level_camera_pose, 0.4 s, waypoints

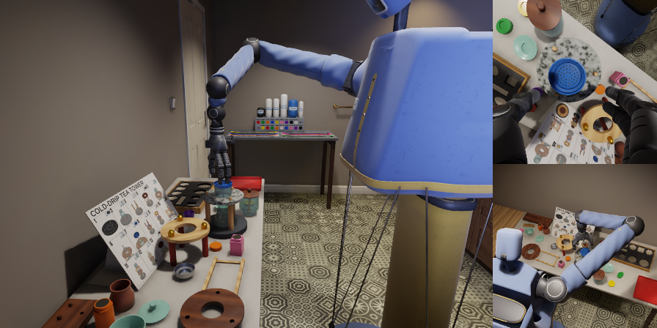R -123 396 1229, -1 100 0, 44 0 -90, 115, tips 0 -74 177, 15 64 178, -15 63 178. Base. Camera 661, 0 27 96, 100 1 0
R469599557499600500544500410115t500500500i500500500m500500500 B500500500

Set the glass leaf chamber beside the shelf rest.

R473600564499600500555500417099t500512500i500494500m500495500
